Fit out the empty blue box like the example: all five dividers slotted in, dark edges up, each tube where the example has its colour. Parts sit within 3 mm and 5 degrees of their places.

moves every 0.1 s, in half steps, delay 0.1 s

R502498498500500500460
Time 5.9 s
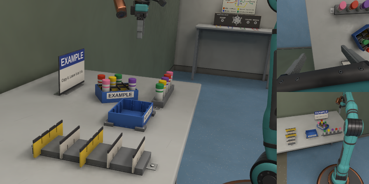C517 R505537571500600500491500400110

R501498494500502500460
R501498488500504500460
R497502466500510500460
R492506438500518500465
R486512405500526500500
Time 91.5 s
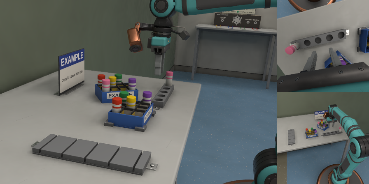C517 R525562519500600499473499404039

R560502616
R548504588
R531504558
R517504531
hold
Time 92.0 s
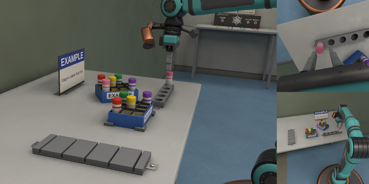C517 R535563538500600499473499404039

hold
hold
hold
R502506499
R502514499
R502526499
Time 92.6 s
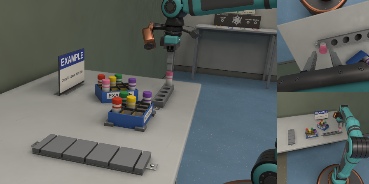C517 R535563539500600500473500404039

R500532500
R499530498
R501522498
R501512498
hold
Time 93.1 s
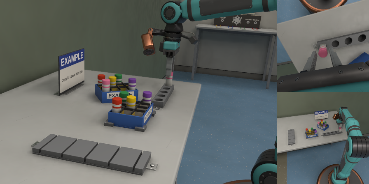C517 R535569539500600500473500404039

R502500499
R502498499500500500483
hold
hold
hold
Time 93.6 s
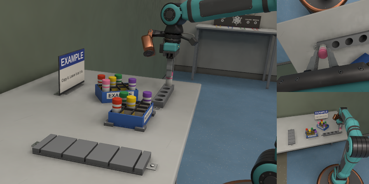C517 R535570539500600500473500404026

R502496499501500502495
R502488499
R502472499
R502440499
R501410496
R495392481
R489392460
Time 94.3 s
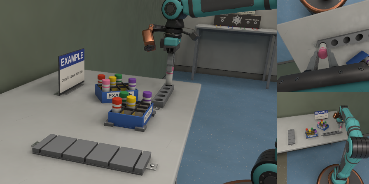C517 R535563539500600500473500404026

R477420425
R467450395
R460476370
R456490357
R454496351
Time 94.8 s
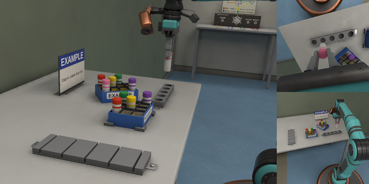C517 R530548525500600501473501404026

R452500349
R452500349
R452500349
R452500349
R454500349
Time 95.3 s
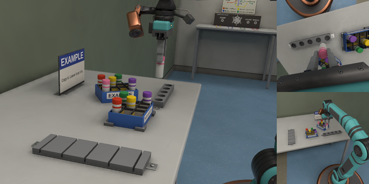C517 R521548496500600501473501404026

R452500349
R452500349
R453502351
R453506353
R460524368
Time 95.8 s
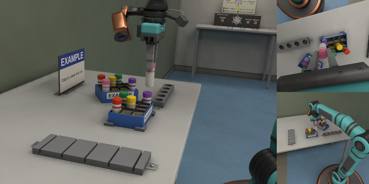C517 R510548464500600501473501404026

R465544387
R477550423
R485546454
R495528481
R500514494
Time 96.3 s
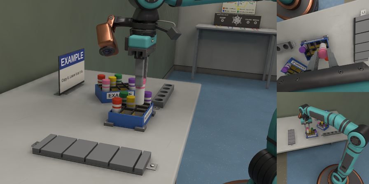C517 R504555446500600500473500404026

hold
hold
hold
R502504499
R502512499
R502524501
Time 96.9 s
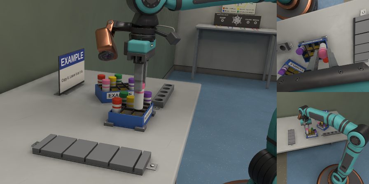C517 R504557445500600500473500404026

R502534501
R502544501
R502548501
R502546501
R502538501
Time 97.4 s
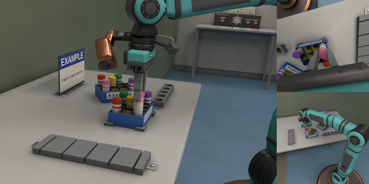C517 R504564445500600500473500404026

R502528499
R502518499
R502508499
hold
hold
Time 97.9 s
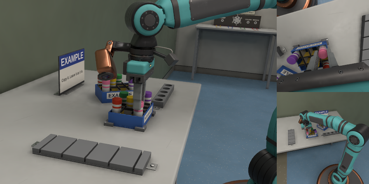C517 R504570445500600500473500404026

hold
hold
R502502501500500500513
hold
R502500501
hold
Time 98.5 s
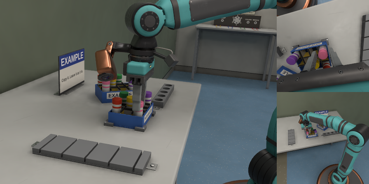C517 R504570445500600500473500404039

R502494501
R502488499
R502474499
R502452499
R501430504
R496412509
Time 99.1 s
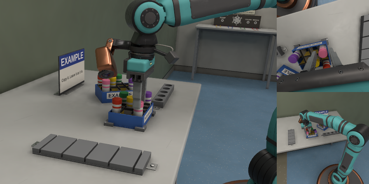C517 R504566445500600500473500404039

R488404524
R475400544
R463402562
R456408574
R458424567
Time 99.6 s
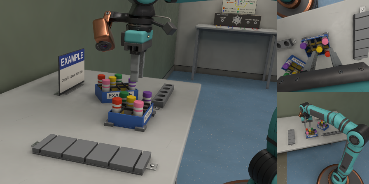C517 R501549450500600500473500404039

R471444552
R483466530
R494484514
hold
hold
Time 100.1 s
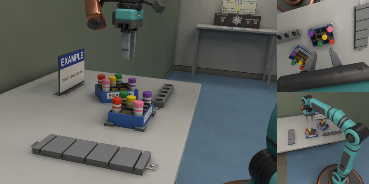C517 R495539460500600500473500404039

hold
hold
hold
hold
hold
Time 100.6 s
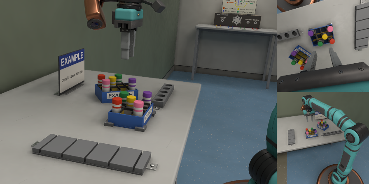C517 R495539460500600500473500404039

hold
hold
hold
hold
hold
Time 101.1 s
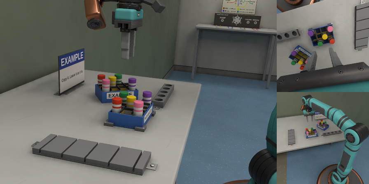C517 R495539460500600500473500404039

done
